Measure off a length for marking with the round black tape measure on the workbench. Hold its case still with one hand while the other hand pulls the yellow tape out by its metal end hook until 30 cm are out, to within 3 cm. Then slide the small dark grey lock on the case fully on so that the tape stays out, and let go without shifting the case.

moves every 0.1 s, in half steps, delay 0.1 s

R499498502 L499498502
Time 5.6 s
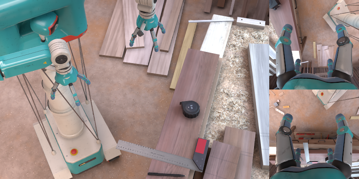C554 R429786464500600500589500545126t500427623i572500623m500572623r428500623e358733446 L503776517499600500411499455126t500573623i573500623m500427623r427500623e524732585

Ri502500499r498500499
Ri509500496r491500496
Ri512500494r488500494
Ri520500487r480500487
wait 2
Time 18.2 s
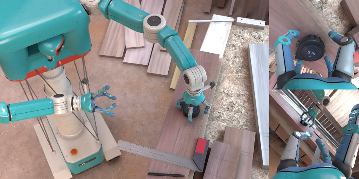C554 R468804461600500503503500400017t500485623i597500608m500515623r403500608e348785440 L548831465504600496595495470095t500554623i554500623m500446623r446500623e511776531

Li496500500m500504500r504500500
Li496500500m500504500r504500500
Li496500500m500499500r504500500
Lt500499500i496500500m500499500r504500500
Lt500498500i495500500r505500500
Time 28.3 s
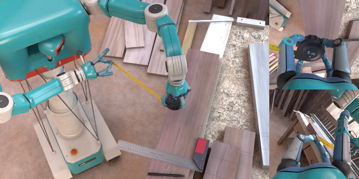C554 R464815519588500547547500412000t500497619i582500620m500505621r423500621e364796450 L533815465505600500592496539066t500530622i540500623m500450623r465500623e514767536

R525556512 L526552510m505535491
R515552509 L515548505m505535491
R506544505 L507540503m505535491r528499489
R500532504e496530514 L504528502m505535491
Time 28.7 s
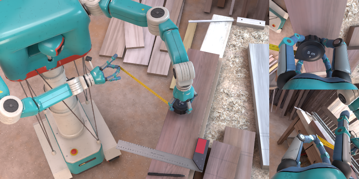C554 R470825521588500547547500412000t500497619i582500620m500505621r424500622e365807455 L539826467505600500592496539066t500530622i540500623m500451623r465500623e515772537

R498520504e498516508 L500516500m505535491
R498510504e497510505 L500508500t500490497i482500496m503519498r515500496
Re498506504 L502500501t500501500i499500500m500500501r501500500
L504496502i501500500m500499500r499500500
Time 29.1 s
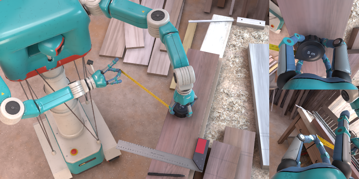C554 R470831521588500547547500412000t500497619i582500620m500505621r424500622e364812458 L539831467505600500592496539066t500530622i540500623m500450623r465500623e515774537

hold
Li498500500m500502500
R499496502
hold
L499498502500496500500i497500500m500503500
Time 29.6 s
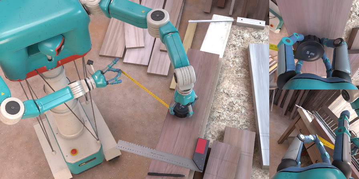C554 R470831521588500547547500412000t500497619i582500619m500505621r424500622e364812458 L540831467505600499592496540070t500531622i543500623m500447623r464500623e515774537

L501498503500490500500i496500500m500504500
L501498503500482500500
L500496504500474500500i496500500m500505500
L500496504500468500500i496500500
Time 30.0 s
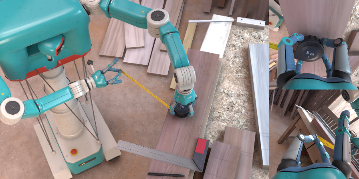C554 R470831521588500547547500412000t500497619i582500619m500505621r424500622e364812458 L540831468505600500587496549070t500531622i542500623m500448623r464500623e515774537

L498496504498468499500i496500500m500505500
L497496505498468499500
L497498505500466500500i495500499m500506500
L498498504500468500500
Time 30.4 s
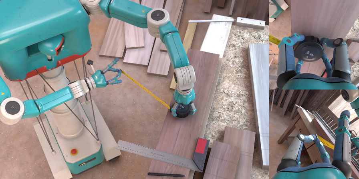C554 R470831521588500547547500412000t500497619i582500619m500505621r424500622e364812458 L540831468505600501573496569070t500531622i541500623m500447623r464500623e515774537

L498496504500472500500m500507500
L499496502500478500500m500508500
L499496502500484500500r501500500
Li497500500m500510501
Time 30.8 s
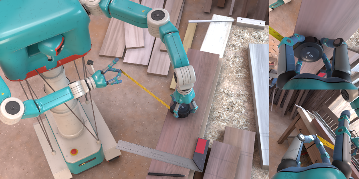C554 R470831521588500547547500412000t500497619i583500619m500505621r424500622e364812458 L540831469505600502560495580071t500531622i540500623m500446622r464500623e515774537

L499496502500496500500m500512501
Li498500500m500513501
Lm500514501
Li499500500m500515500
Rt500512492i501500499m500481487 Lt500497501m500504501r504500501
Rt500501500i501500500m500499500 Li499500500m500502501
Rt500499500m500501500 Lt500496500i499500500m500501500r505500500
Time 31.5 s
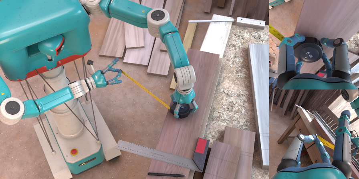C554 R470831521588500547547500412000t500497620i582500619m500505621r424500622e364812458 L539831469505600502558495582072t500530623i539500623m500445623r465500623e515774537

Rt500498499i501500499m500502499 Lt500495500i499500500m500501500r499500500
Rt500497499m500503499 Lt500495500m500501500
Rt500496500m500503499r499500499 Lt500495500m500501500
Ri501500499m500503500 Lt500495500
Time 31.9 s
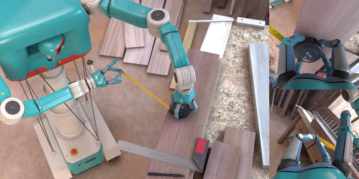C554 R470831521588500547547500412003t500494620i582500619m500509621r424500622e364812458 L539831469505600502557495582068t500524623i540500623m500443623r465500624e515774537

Rm500503500 Lt500498499i496500499m500505501r504500499
Ri502500499m500501500r498500499 Lt500494497i488500498m500515501r513500497
Rt500498501i505500497m500501501r494500497 Lt500489495i480500495m500524500r520500494
Rt500496502i508500494m500502501r490500494 Lt500487494i479500494m500526499r520500493
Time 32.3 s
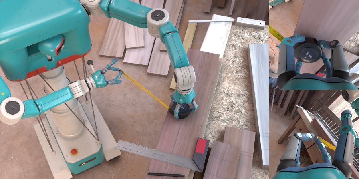C554 R470831521588500547547500412008t500491620i583500618m500512621r423500621e364812458 L539831469505600502557495582066t500522623i539500623m500443623r467500623e515774537

Rt500495502i509500493r489500493
Ri507500495m500502501r491500494 Lm500526499
hold
Rr497500498 Lt500489495i480499495
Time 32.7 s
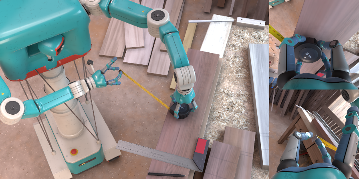C554 R470831521588500547547500412014t500487622i593500612m500514622r412500615e364812458 L539831469505600502557495582064t500521622i537500623m500443623r469500623e515774537

R494496499t500491501i501500499m500509501r497500498 L500494500500502500500
R483494494t500488501i501500499m500512501r496500497 L504488500500508500500
R469488486i502500498m500511500r496500497 L512484499500520500500
R459478479r496500497 L521484499500536500500i480499494m501525499r518499494
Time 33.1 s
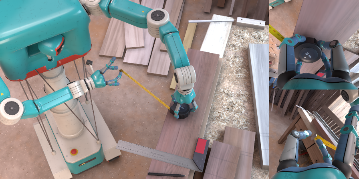C554 R468830520588500547547500412032t500477623i594500611m500522623r407500611e361811455 L540830469505600502561495579064t500521622i537500623m500443623r469500623e515774536

R453470478t500498500i503500497 L528488498500546500500i480499494m501525499r518499494
R453466478 L531492495498554499500i480499494m501525499r518499494
R457466480i503500497 L531496495498556499500i480498494m501525499r518499494
R464468483 L529502496500552500500i480498495m501525499r518499494
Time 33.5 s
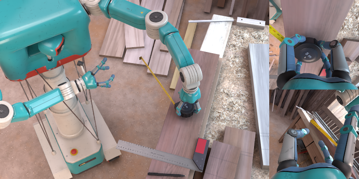C554 R459825515588500547547500412039t500474623i594500611m500526623r404500609e355806449 L546829468505600500582496557064t500521622i537500623m500443623r469500623e513774534

R473474487 L521504497500540500500i480498495m501525499r518498494
R481482493 L513506500500526500500i480498494m501526499r518498494
R489488499 L506502501500514500500i480498494m501525499r518498494
R496494500 Li480498494m501525499r518498494
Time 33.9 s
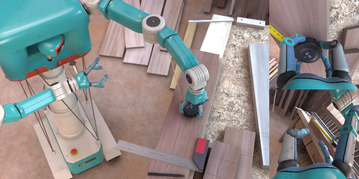C554 R453820512588500547547500412040t500474623i594500611m500527623r404500609e350800444 L551831467505600499596496528064t500521622i537500623m500443623r469500623e510775528

L499496502i480498494m501525499r518498494
Li480498494m501525499r518498494
Li480497494m501525499r518498494
Lt500495498i490499498m501513501r509499498
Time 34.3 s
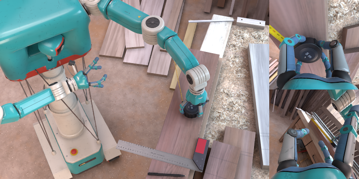C554 R452820512588500547547500412040t500474623i594500611m500527623r404500609e349800444 L551831467505600499596496527064t500521622i537500623m500443623r469500623e510775528

Lt500501500i500500501m500500501r501500500
Lt500502500i501500500m500499500r499500500
L499498502t500502500i502500500m500498500r498500500
Lt500503500i503500500m500497500r497500500
Lt500512500i508500500m500493500r492500500
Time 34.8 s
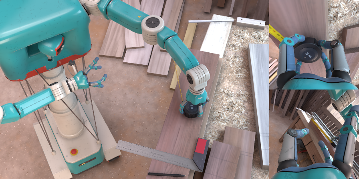C554 R452820512588500547547500412040t500474623i594500611m500527623r404500609e349800444 L552831467505600499596496527069t500523623i540500623m500441623r466500623e510776528

Lt500526501i516500500m500487500r484500500
Lt500531501i521500500r478500500
L499496502t500522500i514500500
R499496502 Lt500511499i505500499
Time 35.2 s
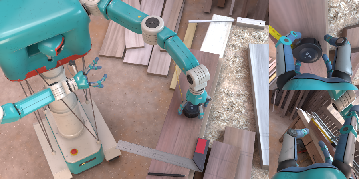C554 R452820512588500547547500412040t500474623i594500611m500527623r404500609e349801444 L552831467505600499596496527105t500547624i554500624m500428623r452500624e510776528

Li499500499
hold
Lm500502500
L497496501m500504500
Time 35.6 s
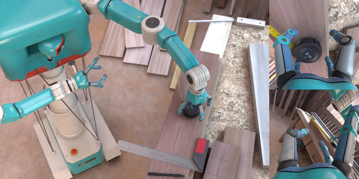C554 R452819512588500547547500412040t500474623i594500611m500527623r404500609e350800444 L552831467505600499596496527117t500558623i558500623m500427623r442500623e509776528

Lm500505500
L496496503m500506500
L496498503m500506500
L496498503m500506500
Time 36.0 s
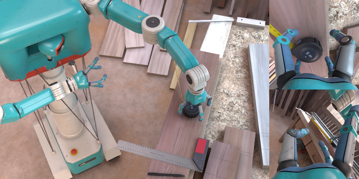C554 R452819512588500547547500412040t500474623i594500611m500527623r404500609e350800444 L551831467505600499596496527109t500558623i558500623m500435624r442500623e510775529

Lm500506500
L497496501m500505500
L496496500
hold
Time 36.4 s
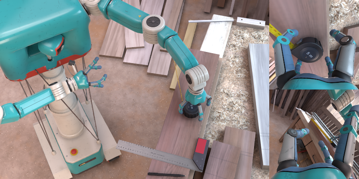C554 R452819512588500547547500412040t500474623i594500611m500527623r404500609e350800444 L551831467505600499596496527103t500558623i558500623m500441623r442500623e510775529

L496496503
L496498503
L496498503
hold
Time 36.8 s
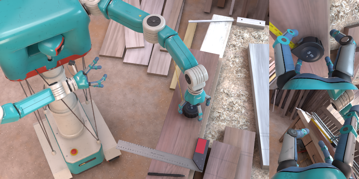C554 R452819512588500547547500412040t500474623i594500611m500527623r404500609e350800444 L550831467505600499596496527103t500558623i558500623m500442623r442500623e511775530

L496496500
hold
L496496503
L496498503
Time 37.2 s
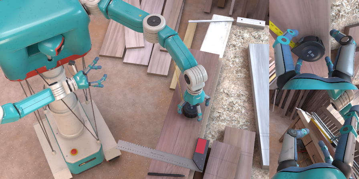C554 R452819512588500547547500412040t500474623i594500611m500527623r404500609e350800444 L549831467505600499596496527103t500558623i558500623m500442623r442500623e511775530

L496494503t500507500i507500500m500493500r492500500
L497486501
L499474502r494500500
L499462502t500502500
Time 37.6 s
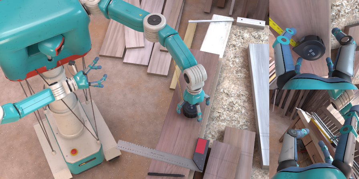C554 R452819512588500547547500412040t500474623i594500611m500527623r404500609e350800444 L549830467505600499596496527114t500564623i564500623m500436624r436500623e511775531

L499448502
L498440504
L497436507
L494436508
